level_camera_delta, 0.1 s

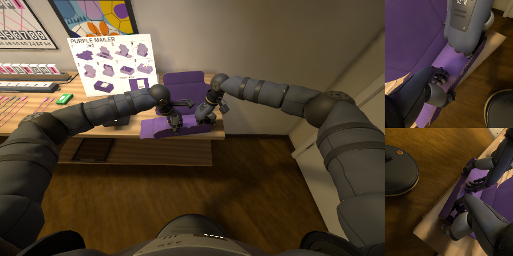R 77 532 433, 36 93 5, -92 36 -13, 18, tips 15 24 123, 16 69 125, 6 44 67, -10 42 59, -22 41 54. L -74 527 395, -1 92 -39, -22 -38 -90, 41, tips 18 -36 123, 22 -98 124, 3 -86 126, -13 -85 122, -28 -87 109. Base. Head 0 52. Camera 1362, 0 79 62, 100 0 0

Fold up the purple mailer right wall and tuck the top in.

R500498502499500501507t500499500i498512501m500500506r500500504l501498503 L498515493494501502501t500500500i502497500m501500500r500500500l500501500 B500500500 E499500
